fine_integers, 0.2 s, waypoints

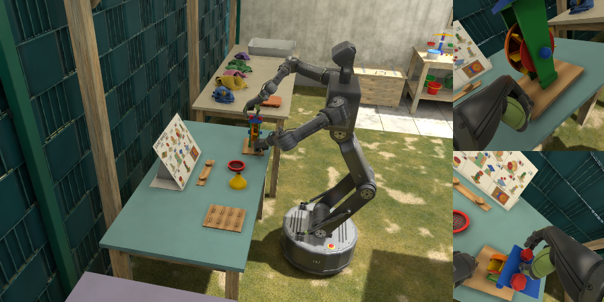R 533 -36 227, 0 0 -100, 100 7 0, 36, tips 15 21 124, 23 72 125, 6 72 125, -10 41 64, -22 40 58. L 454 37 28, 5 -32 -95, -97 23 -12, 0, tips 21 -44 80, 17 -48 125, 6 -44 75, -10 -40 66, -22 -38 60. Base. Camera 208 2113 1282, 19 -83 -52, -97 -23 2
53342,-3576,22689,21454,22944,-39,3601,1451,2132,12413,2338,7218,12510,632,7248,12492,-1030,4080,6358,-2201,3958,5823,45432,3657,2808,18113,-23313,4212,0,2121,-4385,8034,1717,-4787,12455,594,-4373,7459,-1018,-4014,6579,-2201,-3847,6017,0,0,0

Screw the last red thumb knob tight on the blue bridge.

53481,-3622,22622,12697,28752,28,3655,1431,2101,12413,2333,7212,12513,629,7294,12496,-1031,4084,6517,-2130,3912,5937,45073,4047,1607,18268,-23222,3959,0,2154,-4517,8095,1624,-5046,12539,593,-4373,7449,-1029,-3996,6650,-2279,-3862,6024,39,-6,0
